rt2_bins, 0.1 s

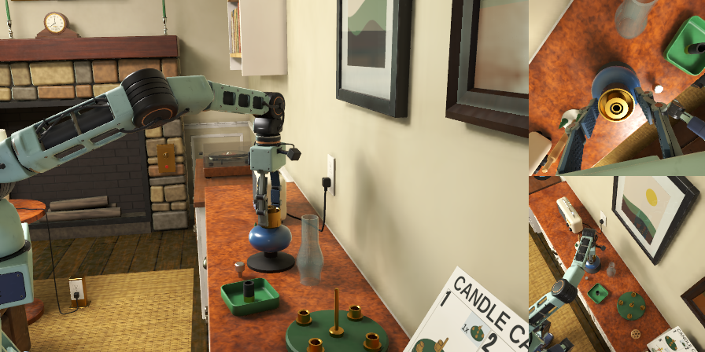R 666 46 139, -1 0 -100, -76 -65 1, 68. Camera 145 -1065 542, 40 88 -24, 91 -42 -3

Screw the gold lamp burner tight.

0 128 128 128 129 129 171 129
